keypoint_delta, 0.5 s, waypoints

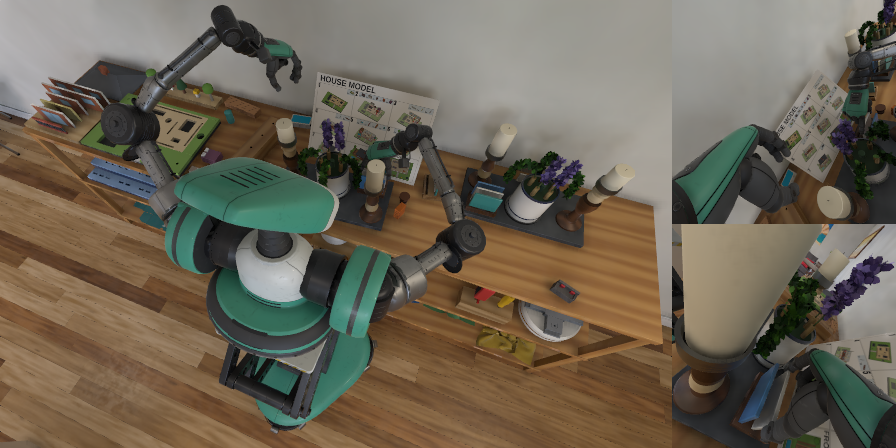R 107 918 714, -4 100 -4, -95 -3 30, 57, tips 15 -2 125, 16 94 127, 6 45 63, -10 43 56, -22 42 51. L -150 614 789, 2 100 3, -75 4 -66, 38, tips 15 -21 124, 24 -73 125, 6 -74 125, -10 -40 66, -22 -39 59. Base. Camera 1815, -2 87 49, 100 2 0

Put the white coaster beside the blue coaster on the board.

R497500502498500499507502496t500499500i500501500m500499500r500500500l501500500 L500500500t500500500i500500500m499501500r500500500l500500500 B500500500
